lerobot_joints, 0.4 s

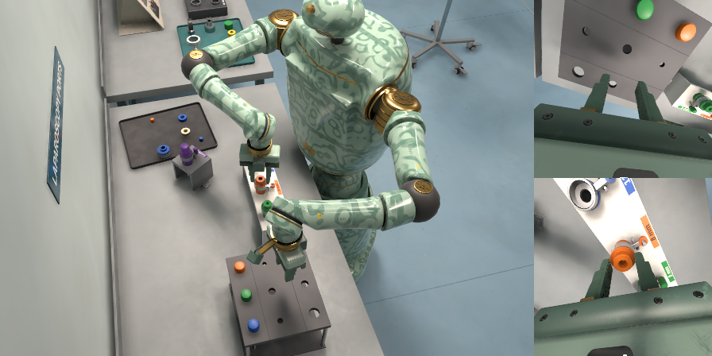R joints 100 6 -95 104 -123 103 17, 380 43 149, 0 0 -100, -76 65 0, 35. L joints 110 56 -95 86 134 -116 -124, 538 362 231, 0 0 -100, -23 -97 0, 40. Torso joints 285. Base. Camera 920 810 1254, -38 -52 -76, -80 59 0
{"right_j1.pos": 99.9, "right_j2.pos": 5.9, "right_j3.pos": -95.0, "right_j4.pos": 104.3, "right_j5.pos": -122.8, "right_j6.pos": 102.5, "right_j7.pos": 17.2, "right_grip.pos": 32, "left_j1.pos": 109.9, "left_j2.pos": 55.7, "left_j3.pos": -94.8, "left_j4.pos": 86.5, "left_j5.pos": 134.0, "left_j6.pos": -115.7, "left_j7.pos": -124.0, "left_grip.pos": 36, "t1.pos": 284.6, "forward.pos": 0.0, "left.pos": 0.0, "turn_left.pos": 0.0}

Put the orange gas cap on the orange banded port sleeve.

{"right_j1.pos": 101.5, "right_j2.pos": 6.3, "right_j3.pos": -94.0, "right_j4.pos": 104.8, "right_j5.pos": -121.5, "right_j6.pos": 103.6, "right_j7.pos": 16.3, "right_grip.pos": 36, "left_j1.pos": 109.9, "left_j2.pos": 55.7, "left_j3.pos": -94.8, "left_j4.pos": 86.6, "left_j5.pos": 133.9, "left_j6.pos": -115.7, "left_j7.pos": -124.0, "left_grip.pos": 36, "t1.pos": 284.7, "forward.pos": 0.0, "left.pos": 0.0, "turn_left.pos": 0.0}
